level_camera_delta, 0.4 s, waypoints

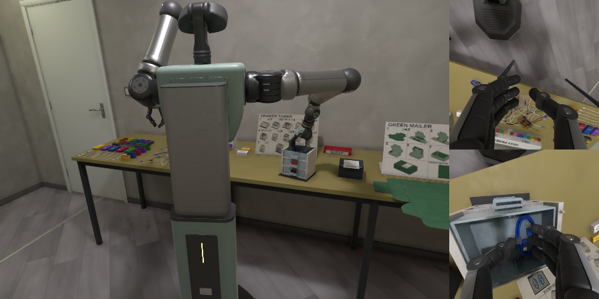R 387 516 1451, -25 95 20, -75 -32 58, 26, tips 0 -23 145, 23 21 147, 0 20 147, -23 20 147. L -370 324 1418, -1 100 1, -99 -1 11, 15, tips 0 17 144, 23 -15 146, 0 -16 146, -23 -15 146. Base. Camera 659, -1 32 95, 100 4 0

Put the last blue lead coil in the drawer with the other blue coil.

R496501504500500500501t500500500i500501500m500501500r500501500 L500500500500500500501t500500500i500500500m500500500r500499500 B500500500
